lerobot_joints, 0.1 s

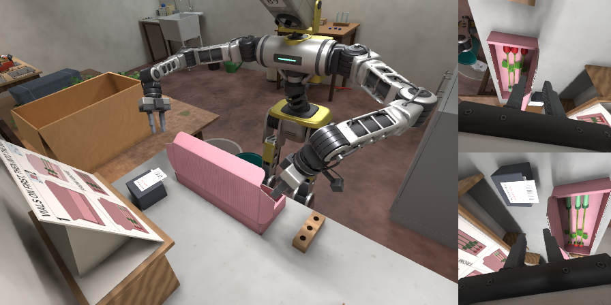R joints 77 63 -72 87 98 -63 -67, 555 -302 1048, 41 41 -81, -91 15 -39, 30. L joints 84 49 -80 74 107 -76 -71, 555 232 1031, 12 -47 -87, 99 -3 15, 30. Torso joints 462. Base. Camera 955 456 1535, -56 -55 -62, -64 77 -11
{"right_j1.pos": 77.3, "right_j2.pos": 63.4, "right_j3.pos": -72.1, "right_j4.pos": 87.4, "right_j5.pos": 98.3, "right_j6.pos": -63.4, "right_j7.pos": -66.6, "right_grip.pos": 27, "left_j1.pos": 83.6, "left_j2.pos": 48.7, "left_j3.pos": -79.9, "left_j4.pos": 74.1, "left_j5.pos": 107.3, "left_j6.pos": -75.6, "left_j7.pos": -71.2, "left_grip.pos": 27, "t1.pos": 462.2, "forward.pos": 0.0, "left.pos": 0.0, "turn_left.pos": 0.0}

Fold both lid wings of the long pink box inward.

{"right_j1.pos": 78.5, "right_j2.pos": 57.9, "right_j3.pos": -72.3, "right_j4.pos": 77.5, "right_j5.pos": 104.2, "right_j6.pos": -75.2, "right_j7.pos": -73.7, "right_grip.pos": 27, "left_j1.pos": 83.6, "left_j2.pos": 48.7, "left_j3.pos": -79.9, "left_j4.pos": 74.2, "left_j5.pos": 107.4, "left_j6.pos": -75.6, "left_j7.pos": -71.2, "left_grip.pos": 27, "t1.pos": 462.2, "forward.pos": 0.0, "left.pos": 0.0, "turn_left.pos": 0.0}
